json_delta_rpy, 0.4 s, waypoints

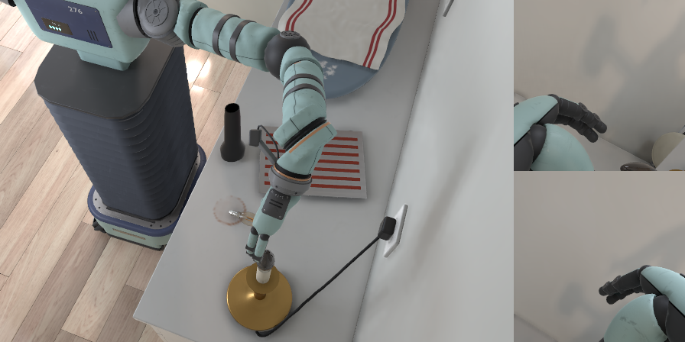R 370 -114 461, 29 96 -3, 94 -29 -19, 81, tips 13 -10 103, 18 89 104, 3 90 105. L 479 577 382, 4 0 -100, -99 11 -4, 55, tips 13 -5 105, 20 -73 106, 5 -73 105. Camera 766 620 1145, -46 -10 -88, -28 96 4

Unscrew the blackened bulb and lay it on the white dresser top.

{"right": {"position": {"x": 0.0, "y": -0.1, "z": -0.1}, "rotation": {"roll": 0.0, "pitch": -0.1, "yaw": 0.0}}, "left": {"position": {"x": 9.4, "y": 7.2, "z": -53.3}, "rotation": {"roll": -0.4, "pitch": 2.4, "yaw": -22.1}, "grip": 0.69, "thumb": {"thumb_x": 0.1, "thumb_y": 0.4, "thumb_z": 0.0}, "index": {"index_x": 0.0, "index_y": -0.2, "index_z": 0.0}, "middle": {"middle_x": 0.0, "middle_y": -0.2, "middle_z": 0.0}}}
